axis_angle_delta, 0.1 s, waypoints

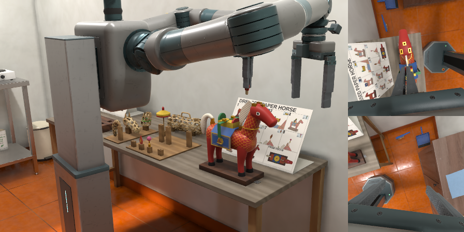R 383 -578 1173, 0 0 -100, -29 -96 0, 128. L 565 -147 1131, -1 1 -100, -99 -13 1, 4. Base. Camera -555 -1248 1427, 54 80 -26, 82 -57 -4

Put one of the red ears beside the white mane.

right position: 0.0 0.1 0.0; rotation: -0.01 -0.07 1.00 0.8
left position: 1.4 -4.9 -0.7; rotation: -0.60 -0.79 0.15 0.6; gripper: 0.0
base: 0.0 -0.1 0.0
